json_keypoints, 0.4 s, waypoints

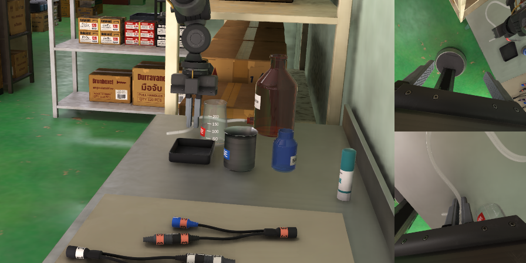R 584 -255 26, -10 -10 -99, 69 -73 1, 7. L 453 -65 352, 0 0 -100, 0 -100 0, 110. Camera -239 -1341 429, 58 76 -30, 80 -60 3
{"right": {"points": [596.3, -242.9, 145.1, 575.2, -245.4, 26.3, 593.5, -264.9, 26.4]}, "left": {"points": [453.3, -65.5, 471.7, 453.2, -130.3, 351.6, 453.2, -0.3, 351.8]}}

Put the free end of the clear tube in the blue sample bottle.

{"right": {"points": [624.4, -241.4, 276.5, 608.9, -258.9, 158.1, 628.2, -273.4, 160.2]}, "left": {"points": [452.9, -65.3, 471.8, 452.8, -130.1, 351.8, 452.8, -0.1, 351.9]}}
